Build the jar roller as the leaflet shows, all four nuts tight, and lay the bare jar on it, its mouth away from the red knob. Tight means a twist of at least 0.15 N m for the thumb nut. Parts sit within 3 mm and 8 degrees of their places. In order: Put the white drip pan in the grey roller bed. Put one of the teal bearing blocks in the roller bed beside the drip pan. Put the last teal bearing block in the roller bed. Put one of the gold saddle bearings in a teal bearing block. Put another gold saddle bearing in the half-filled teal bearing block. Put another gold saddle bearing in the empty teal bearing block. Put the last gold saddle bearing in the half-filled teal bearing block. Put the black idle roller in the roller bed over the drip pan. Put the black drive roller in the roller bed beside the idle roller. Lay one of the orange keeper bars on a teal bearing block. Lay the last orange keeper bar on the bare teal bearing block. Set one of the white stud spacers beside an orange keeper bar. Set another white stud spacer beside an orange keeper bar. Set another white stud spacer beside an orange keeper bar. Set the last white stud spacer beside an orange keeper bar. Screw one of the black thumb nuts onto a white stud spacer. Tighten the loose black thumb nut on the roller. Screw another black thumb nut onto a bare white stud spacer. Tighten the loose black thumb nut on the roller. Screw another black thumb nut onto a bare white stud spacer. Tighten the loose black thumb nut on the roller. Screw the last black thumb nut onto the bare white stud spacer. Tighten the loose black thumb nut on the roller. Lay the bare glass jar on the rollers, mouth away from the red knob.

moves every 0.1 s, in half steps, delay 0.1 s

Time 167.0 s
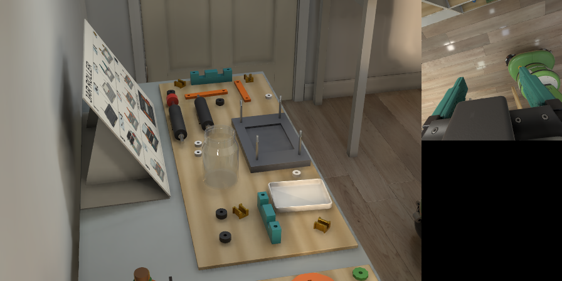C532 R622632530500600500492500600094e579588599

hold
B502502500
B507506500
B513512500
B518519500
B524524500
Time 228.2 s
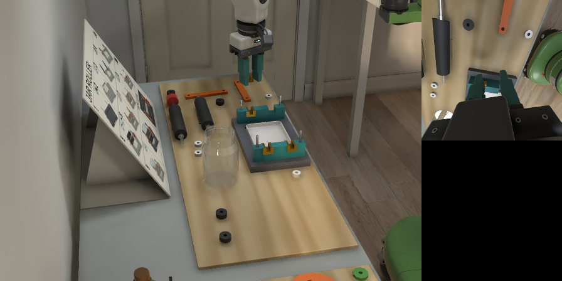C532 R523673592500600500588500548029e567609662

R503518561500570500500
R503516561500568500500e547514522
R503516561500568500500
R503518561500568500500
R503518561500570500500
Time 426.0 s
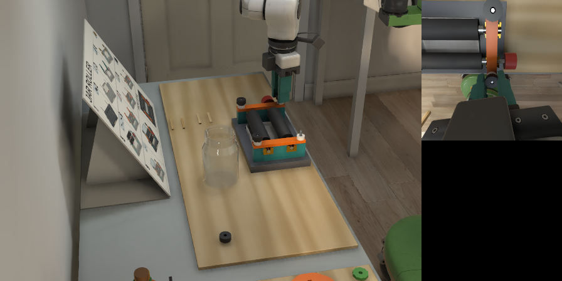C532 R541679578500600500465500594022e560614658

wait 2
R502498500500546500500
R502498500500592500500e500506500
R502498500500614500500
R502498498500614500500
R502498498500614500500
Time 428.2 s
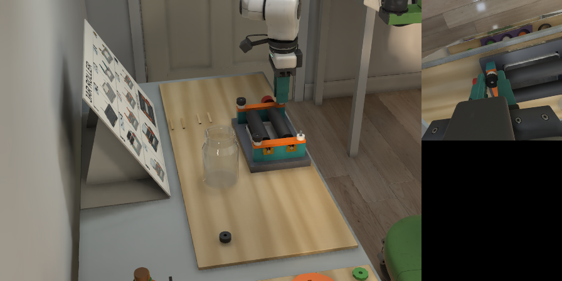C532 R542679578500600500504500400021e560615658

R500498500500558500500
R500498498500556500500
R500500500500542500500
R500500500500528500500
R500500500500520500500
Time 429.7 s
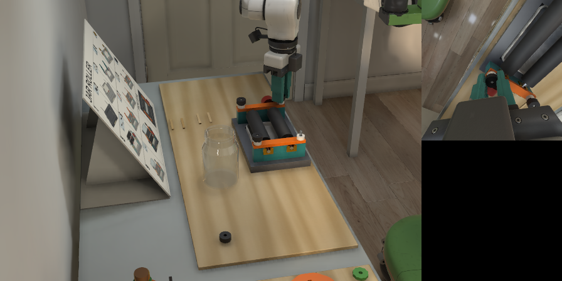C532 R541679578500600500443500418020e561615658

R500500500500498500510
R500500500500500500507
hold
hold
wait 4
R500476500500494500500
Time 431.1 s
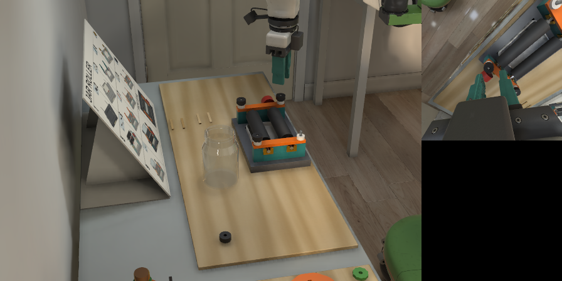C532 R541663575500600500463500407027e560607656

R465486397500448500500
R466494395500450500500
R466496395500452500500
R464496395500454500503e429508396
R464498395500454502500
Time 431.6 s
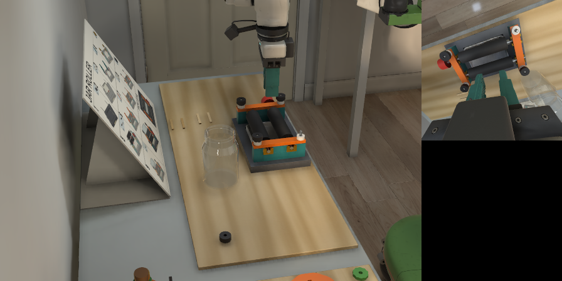C532 R532660549501600500507500400027e538604634

R466498395498454502500
R466498395498454500500
R466498395500454500500
R466498395500452502500
R464496395498452502500
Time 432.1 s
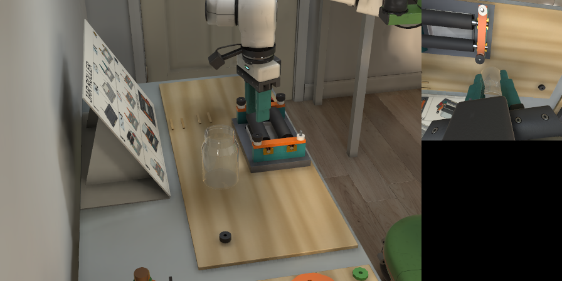C532 R522660521501600501548500412030e525605606

R464496395498454502500
R464498395498454502500
R463498397500454502500
R463498397500454500503
R466500395500452500500
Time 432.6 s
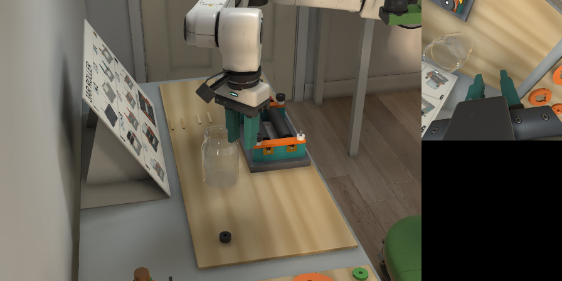C532 R513659494500600501580500440030e521606578

R465506397498452502500
R467526410498456502500
R473550427498464502500
R481570453498478502500
R490582476
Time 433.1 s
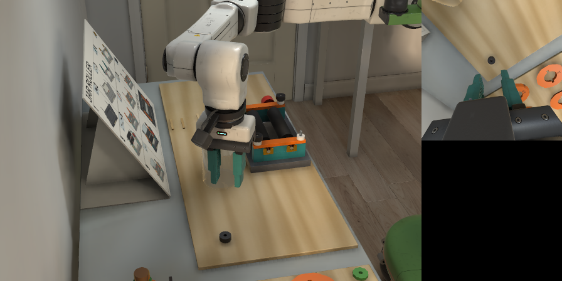C532 R506666471501600500596499473033e526610552

R495588493500500502500
R498586500
R498570502
R500550502
R500524500
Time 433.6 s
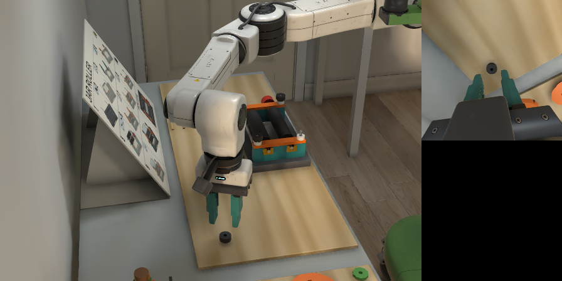C532 R504686469500600500597500475033e527621548

hold
R500500500
hold
hold
R500516500
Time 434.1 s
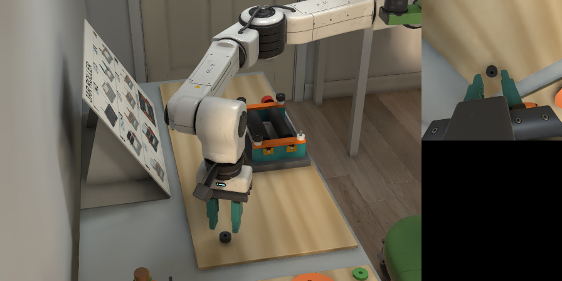C532 R504688469500600500597500475033e527623548

R500532500
R502538500
R502532500
R500520500
hold
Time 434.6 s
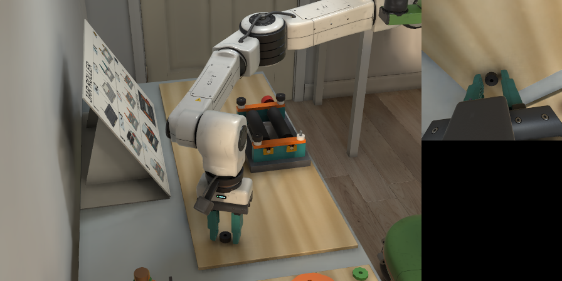C532 R505696469500600500597500475033e527626548

hold
R500500500500500500480
hold
hold
hold
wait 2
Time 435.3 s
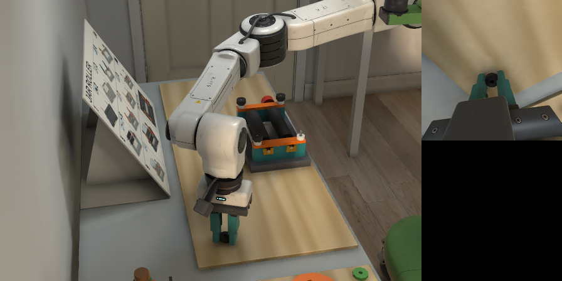C532 R504696469500600500597500475021e527627547

R500498502500500500492
hold
hold
hold
R502476500
R507456507500494500500
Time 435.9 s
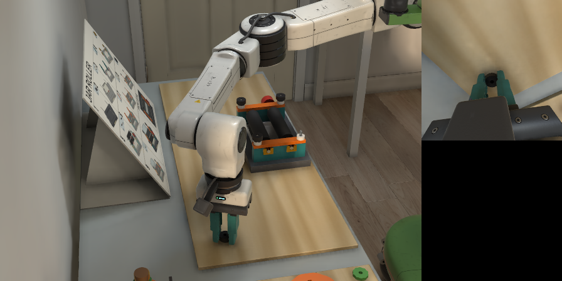C532 R504696469500600500597500475021e527627548

R525452536500472500500
R544466566500448500500
R554470583500436500500e474490601
R557472588500432498500e481492598
R559472590500430498500
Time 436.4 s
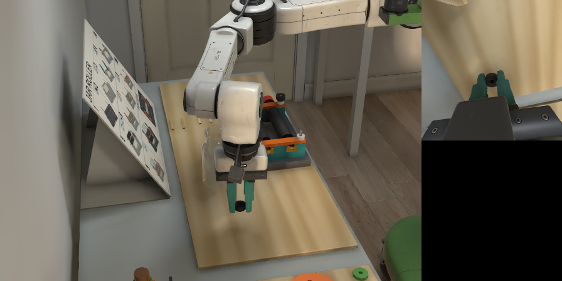C532 R513686483499600499599501511021e522621562

R559472590502430498500
R559474590502430498500
R559472588502430498500
R559472588500430498500
R559472588500430498500
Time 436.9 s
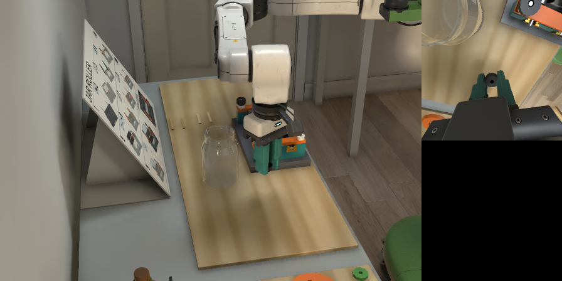C532 R529679506499600500574501567021e521617586

R559472590502430498500
R559472588502430498500
R557472586500434498500
R552474579500438498500e523494572
R541480563502450498500e518500553
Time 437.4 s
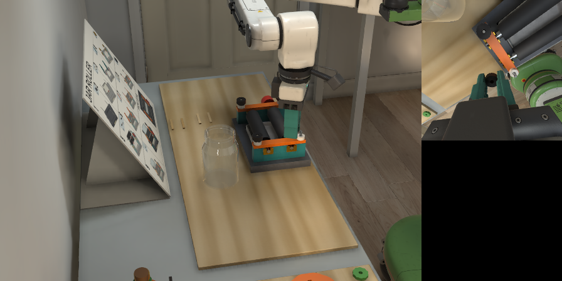C532 R543672528500600499522501598021e524612607

R528486543502466500500e513500534
R515490521500482500500e507494519
R507500507
hold
hold
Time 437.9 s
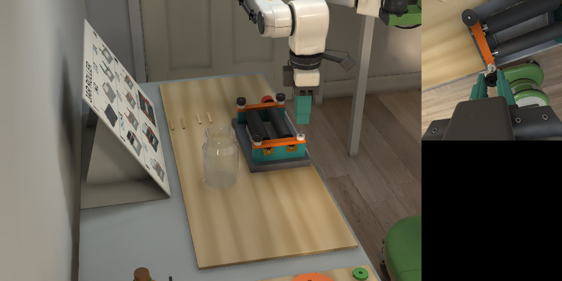C532 R549670536500600500501500600021e527612616

hold
R500512500
R502524500
R502526500
R502520500
R502516500
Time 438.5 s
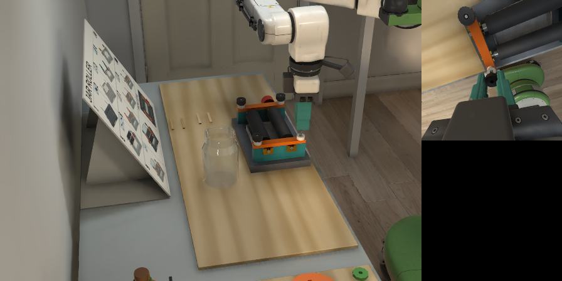C532 R549674536500600500501500600021e527614616

R502514498
R500514500
R500514500
R500510500
hold
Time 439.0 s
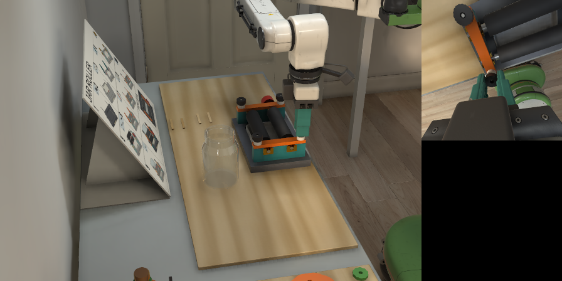C532 R549678536500600500501500600021e527616615

hold
R502500500500542500500
R500500498500586500500
R500500498500606500500
R500500498500608500500
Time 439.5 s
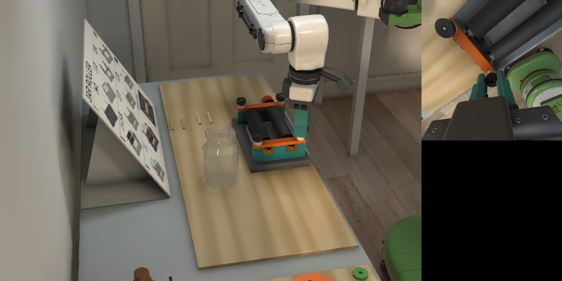C532 R549678536500600500538500592020e527616615

R500500498500608500500e498508500
R500500500500608500500
R500500500500608500500
R500500500500608500500
R500500500500608500500
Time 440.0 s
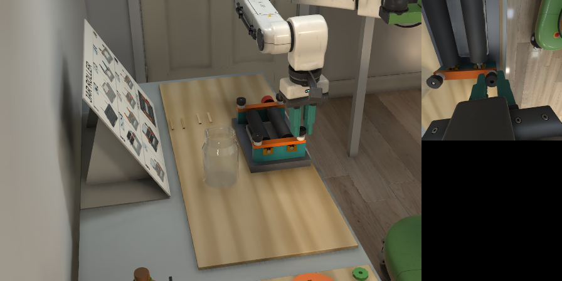C532 R549678536500600500598500520020e527617615

R500500500500608500500
R500500500500608500500
R500500500500608500500
R500500500500608500500
R500500500500608500500
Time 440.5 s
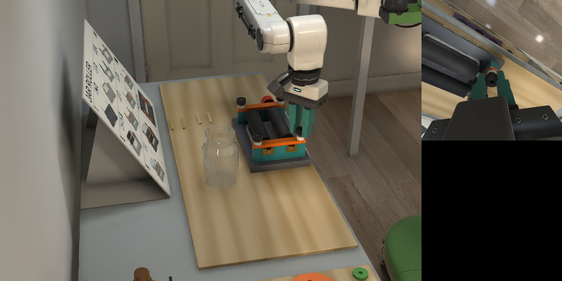C532 R548678536500600500572500430020e527617615

R500500500500608500500
R500500500500608500500e500506500
R502500500500606500500
R502500500500606500500
R502500500500608500500
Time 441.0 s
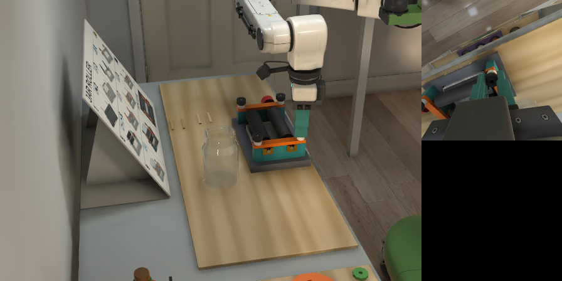C532 R548678536500600500484500401020e527618616

R502500500500608500500
R502500500500608500500
R502500500500600500500e500506500
R502500500500564500500
R502500500500526500500
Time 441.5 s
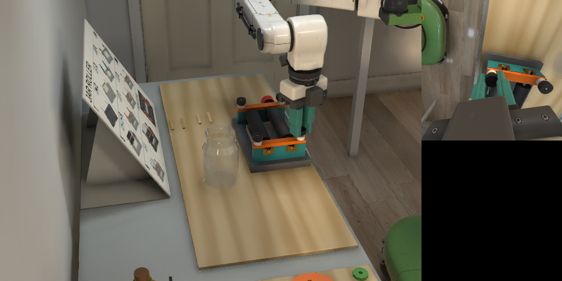C532 R549678536500600500412500453020e527618616

hold
hold
R502500500500500500510
R502500500500498500509
hold
hold
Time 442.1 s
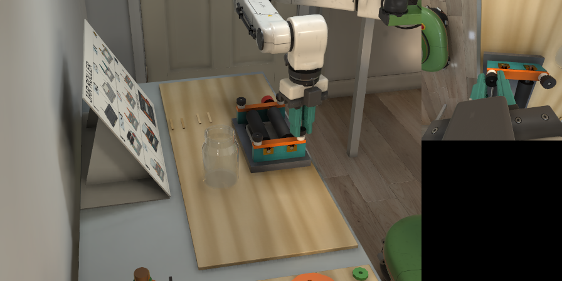C532 R549678536500600500409500458022e527618616

R500498500
hold
R500498500500494500500
R500500498500454500500
R500500498500412500500
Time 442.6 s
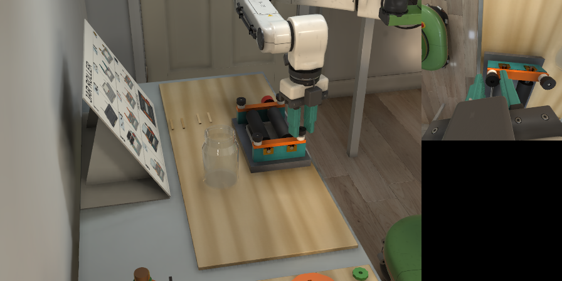C532 R549678536500600500412500453029e527618616

R500500498500390500500
R500500500500386500500
R500500500500386500500
R500498500500386500500
R500498500500386500500e498506502
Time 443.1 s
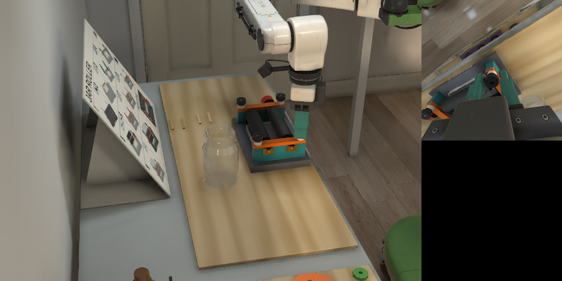C532 R549678536500600500490500401029e527617615

R500500500500386500500
R500500500500386500500
R500500500498384500500
R502500500498384500500
R502500500500386500500
